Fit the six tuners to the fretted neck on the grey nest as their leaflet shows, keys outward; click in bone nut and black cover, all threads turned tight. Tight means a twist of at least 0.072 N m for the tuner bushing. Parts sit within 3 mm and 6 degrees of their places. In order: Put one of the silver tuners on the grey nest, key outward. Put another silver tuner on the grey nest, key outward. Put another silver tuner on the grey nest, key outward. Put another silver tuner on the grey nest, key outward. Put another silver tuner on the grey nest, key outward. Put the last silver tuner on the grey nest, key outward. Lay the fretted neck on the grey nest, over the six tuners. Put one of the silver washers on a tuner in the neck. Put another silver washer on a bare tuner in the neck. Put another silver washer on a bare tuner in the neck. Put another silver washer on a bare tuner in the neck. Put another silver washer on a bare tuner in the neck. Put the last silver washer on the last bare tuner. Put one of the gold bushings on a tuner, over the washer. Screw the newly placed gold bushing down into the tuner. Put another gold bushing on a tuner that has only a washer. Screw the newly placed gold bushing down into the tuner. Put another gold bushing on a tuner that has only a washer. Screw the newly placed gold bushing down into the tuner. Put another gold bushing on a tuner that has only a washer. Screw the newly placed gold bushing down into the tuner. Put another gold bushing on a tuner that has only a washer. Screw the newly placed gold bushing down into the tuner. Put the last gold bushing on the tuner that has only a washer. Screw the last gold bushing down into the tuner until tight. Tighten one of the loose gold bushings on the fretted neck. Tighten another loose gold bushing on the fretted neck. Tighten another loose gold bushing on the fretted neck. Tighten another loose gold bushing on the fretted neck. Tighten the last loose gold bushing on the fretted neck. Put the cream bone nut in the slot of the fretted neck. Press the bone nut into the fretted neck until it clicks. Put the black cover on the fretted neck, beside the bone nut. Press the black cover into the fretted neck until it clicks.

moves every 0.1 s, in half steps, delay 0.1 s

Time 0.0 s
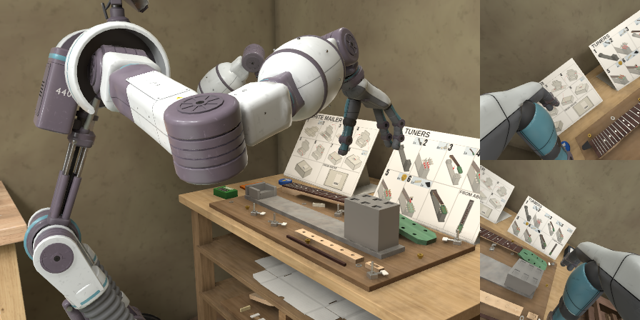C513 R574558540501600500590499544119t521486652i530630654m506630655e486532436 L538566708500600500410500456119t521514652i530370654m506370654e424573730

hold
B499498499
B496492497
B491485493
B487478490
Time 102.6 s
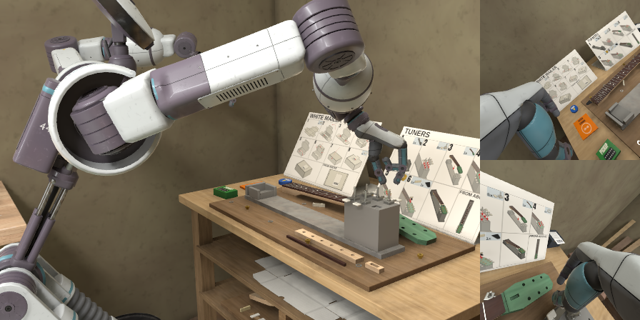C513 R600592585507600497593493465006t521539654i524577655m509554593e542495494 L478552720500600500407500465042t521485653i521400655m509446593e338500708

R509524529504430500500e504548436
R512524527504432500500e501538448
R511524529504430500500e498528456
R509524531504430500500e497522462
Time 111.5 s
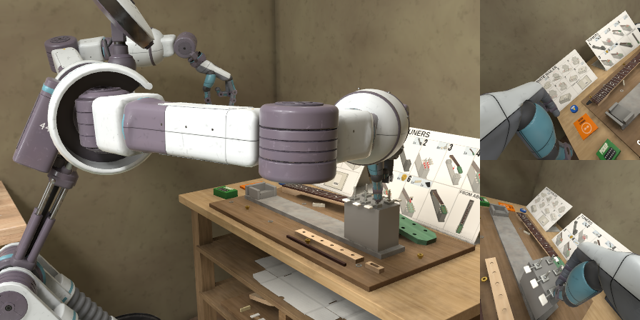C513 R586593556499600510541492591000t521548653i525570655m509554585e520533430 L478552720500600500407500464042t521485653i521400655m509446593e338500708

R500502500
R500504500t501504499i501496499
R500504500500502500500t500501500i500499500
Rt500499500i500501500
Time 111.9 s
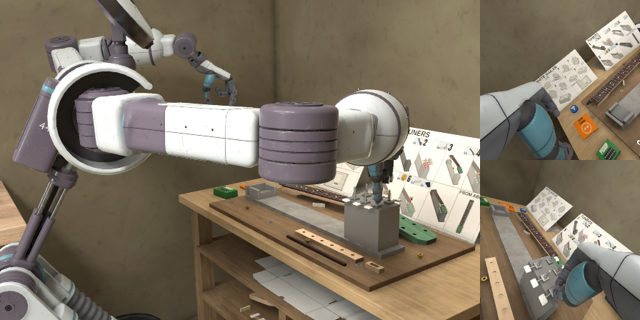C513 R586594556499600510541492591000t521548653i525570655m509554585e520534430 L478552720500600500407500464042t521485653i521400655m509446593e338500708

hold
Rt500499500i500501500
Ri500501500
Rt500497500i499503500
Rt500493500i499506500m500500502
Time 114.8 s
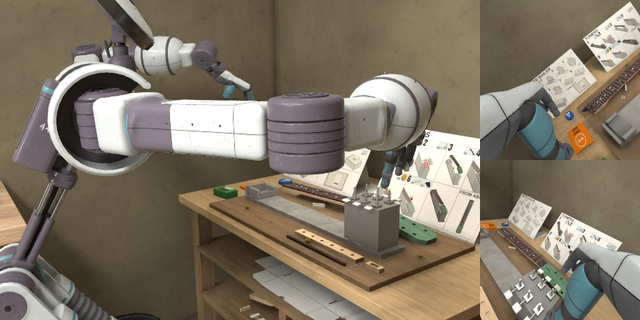C513 R596583558480596521558494581056t521506654i521610655m509554593e524531434 L496562709498600504408500461042t521485653i521400655m509446593e358508718

R544540506509514515500 L553536471502498500500e570414486
R550544507511516515500 L557542467502496498500e583434490
R551546509512518517500 L562546463504496498500e595444491
R558552507514520517500 L568552458504496500500
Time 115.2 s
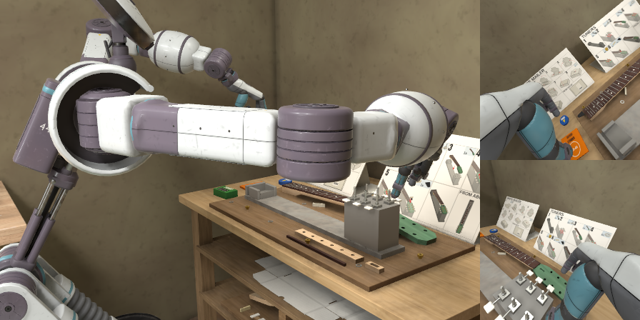C513 R605591560472591531567496574056t521506654i521610655m509554593e528535439 L507571702497600506409500458042t521485653i521400655m509446593e373487715

R564558508518520520500 L576556455504494500500
R568562508520522520500 L583558451504494500500
R565564510520522518500 L585558452504494498500
R557566515519522516500e514548539 L583558451504494498500
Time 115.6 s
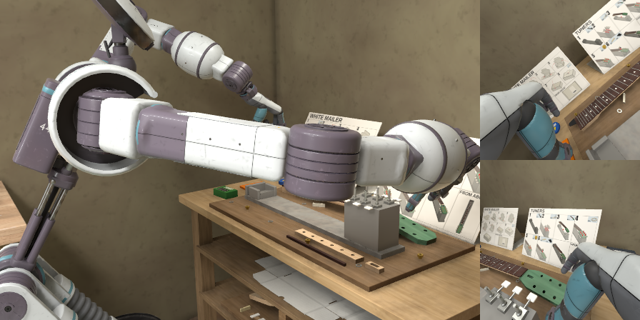C513 R618603562464581547578498563056t521506654i521610655m509554593e532545446 L523583692495600509411500455042t521485653i521400655m509446593e400477711

R544568522517520514500 L579560453504496498500
R519562532513514509500 L579558453506496501500e618536485
R495558536508510505500 L581560453506494501500e604576501
R485540535504506502500 L580558455504494500500e594596507
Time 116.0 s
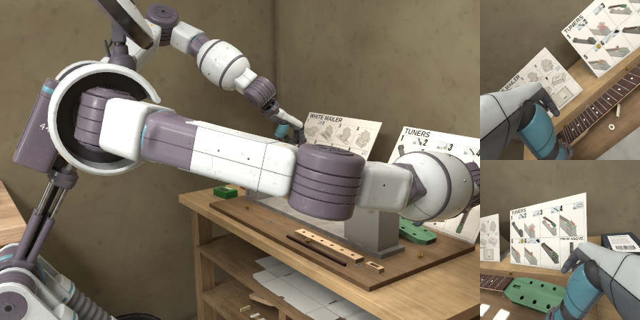C513 R626616568463572559585500553056t521506654i521610655m509554593e535556455 L540595682494599512412500452042t521485653i521400655m509446593e428478706

R486526527 L578556455504494498500e588598502
R491516513 L576554457504496498500e580604499
R496506504 L572552458504496498500e575596491
L555548471e558564485
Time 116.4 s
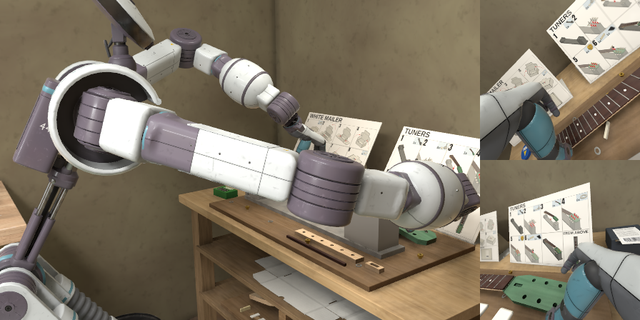C513 R623621572464571561586500552056t521506654i521610655m509554593e535559457 L557608672492599514414501448042t521485653i521400655m509446593e448499706

L534538483e537548489
L515520493e512528499
Le502514502
hold
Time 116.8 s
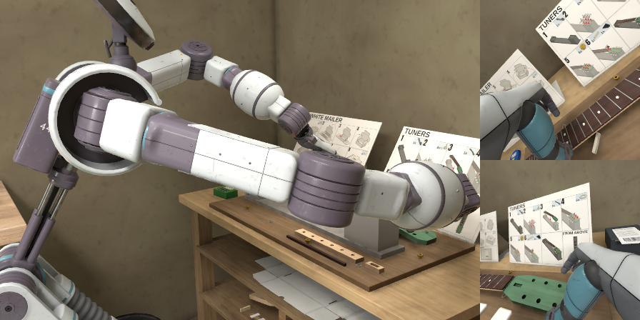C513 R623622572464571561586499552056t521506654i521610655m509554593e535559456 L563615668492599515415501448042t521485653i521400655m509446593e457510703

hold
hold
hold
hold
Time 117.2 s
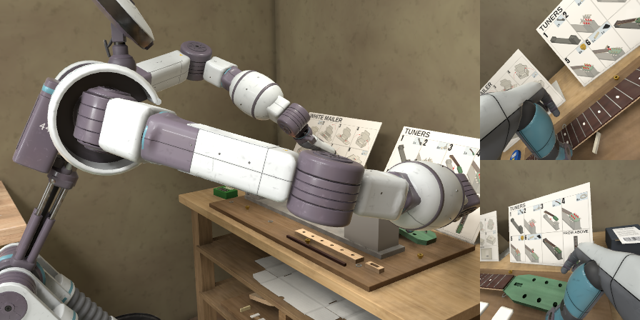C513 R623621572464571561586499552056t521506654i521610655m509554593e535559457 L563615668493599515415502448042t521485653i521400655m509446593e457510704

R500498500
hold
hold
hold
R493512511 L498516504
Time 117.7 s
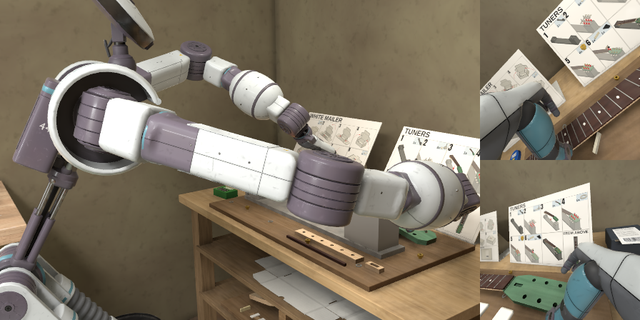C513 R623621572464571561586499552056t521506654i521610655m509554593e535559457 L563614668493599515415502448042t521485653i521400655m509446593e457510704

R486524521 L491532507
R484528525 L489540507
R488522521 L493534507
R488520519 L495530506
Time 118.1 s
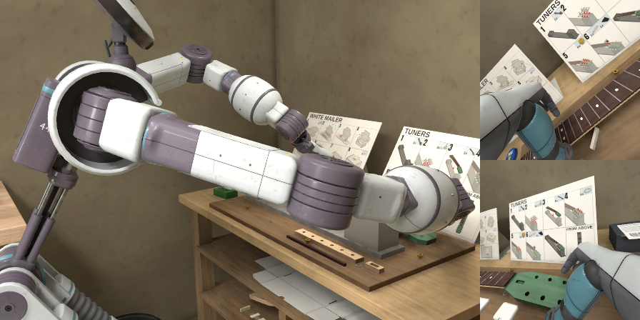C513 R621625576464571561586499552056t521506654i521610655m509554593e535561458 L562621670493599515415502448042t521485653i521400655m509446593e457513704

R489520515 L496528504
L498524502
L498522504
R500498500
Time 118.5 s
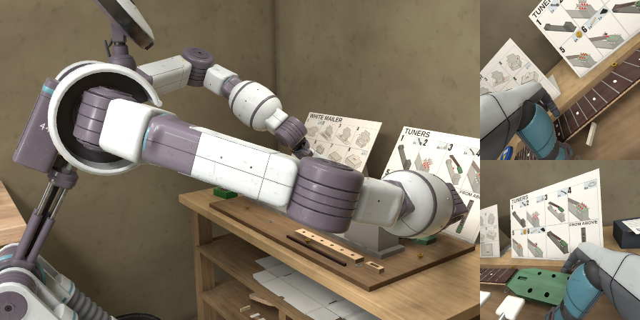C513 R619629579464571561586500552056t521506654i521610655m509554593e535563459 L561626670493599515415502448042t521485653i521400655m509446593e457516705

hold
R500500500 L500500500
Ri500499500 Lt500497500i500502500
Rt500503500i500496500 Lt500493500i500505500
Li500505500
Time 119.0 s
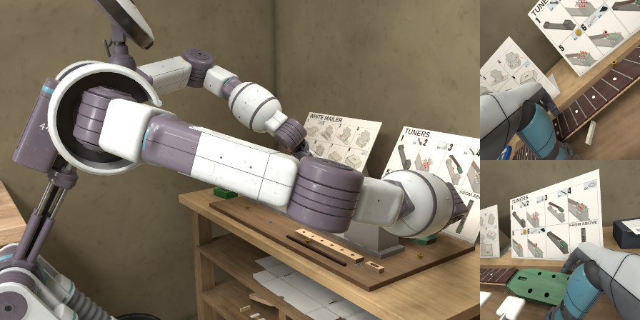C513 R619629579464571561586499552056t521506654i521610655m509554593e535563459 L561627671493599515415502448041t521484653i521400655m509446593e458517705

Rt500503500i500496500 Li500505500
Rt500503500i500496500 Lt500497500i501505500
Rt500503500i500496500 Lt500497500i501505500
Rt500503500i500496500 Lt500497500i501505500
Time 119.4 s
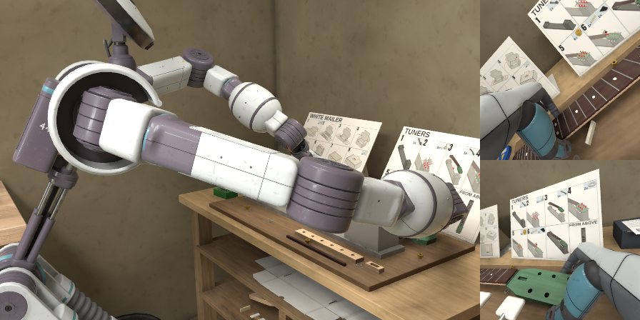C513 R619629579464571561586499552050t521509654i521605655m509554593e535563459 L561627671493599515415502448032t521478653i522406655m509446593e458517705

Rt500503500i500501500 Lt500501500i500501500
Rt500503500 Lt500495499i500506499m500500498
Rt500504500 Lt501488498i501511498m500501496
Lt501485497i502515497
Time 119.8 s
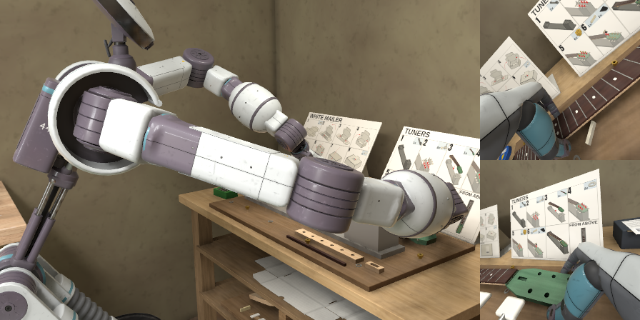C513 R619629579464571561586499552047t521512654i521605655m509554593e535563459 L561627671493599515415502448029t521476653i522408655m509446592e458517705

Rt500502500i500497500 Lt501486498m500500496
Rt501508500i501491500m500500496 Lt501485498i502516498m500500496
Rt501514499i502485499m500499496 Lm500500496
Rt501514499m500500496 Lm500500496
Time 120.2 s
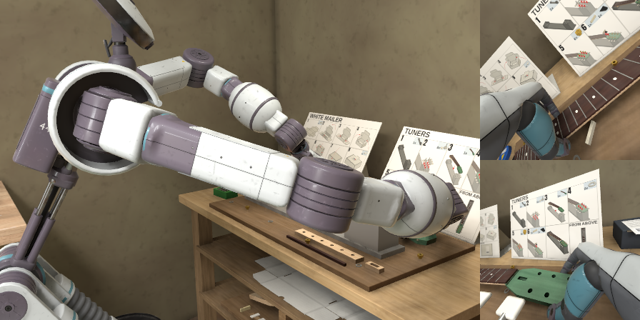C513 R619629579464571561586499552044t521514654i521603655m509555591e535563459 L561627671493599515415502448028t521475653i522409655m509446586e458517705

Rt501516498i502484499m500500496 Li502515497m500500496
Ri501484499m500500496
Rm500500496 Lm500500497
Rm500500496
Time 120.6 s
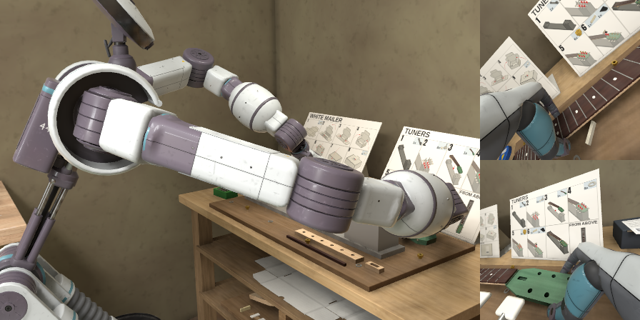C513 R619629579464571561586499552043t521515653i522602655m509554586e535563459 L561627671493599515415502448028t521475653i522409655m509446582e458517705

R500498500 L500498500m500499498
R500488500m500500496 L500488500
R500476500e503480494 L500478500m500498498
R500462498498500498500e505470492 L500470500
